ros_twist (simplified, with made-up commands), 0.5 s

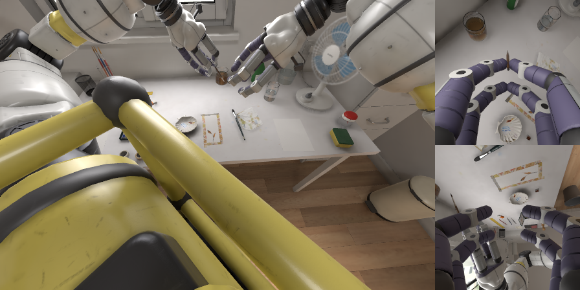R 566 353 257, -32 56 -77, -87 -50 0, 60, tips 29 -43 223, 29 43 222, -29 43 222, -29 -42 222. L 610 559 219, 51 -14 -85, -2 -99 15, 1, tips 29 14 234, 29 -12 234, -29 -10 233, -29 10 233. Camera 128 49 571, 42 39 -82, 68 -73 0

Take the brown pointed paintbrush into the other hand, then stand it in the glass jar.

right_twist: {linear: {x: 0.001, y: 0.000, z: 0.000}, angular: {x: 0.00, y: 0.00, z: 0.00}}
right_gripper: {position: 0.060}
right_thumb: {thumb_x: 0.000, thumb_y: 0.000, thumb_z: 0.000}
right_index: {index_x: 0.000, index_y: 0.000, index_z: 0.000}
right_middle: {middle_x: 0.000, middle_y: 0.000, middle_z: 0.000}
right_ring: {ring_x: 0.000, ring_y: 0.000, ring_z: 0.000}
left_twist: {linear: {x: 0.160, y: 0.074, z: 0.024}, angular: {x: 0.55, y: -0.01, z: 0.33}}
left_gripper: {position: 0.000}
left_thumb: {thumb_x: 0.000, thumb_y: 0.000, thumb_z: 0.000}
left_index: {index_x: 0.000, index_y: 0.000, index_z: 0.000}
left_middle: {middle_x: 0.000, middle_y: 0.000, middle_z: 0.000}
left_ring: {ring_x: 0.000, ring_y: 0.000, ring_z: 0.000}
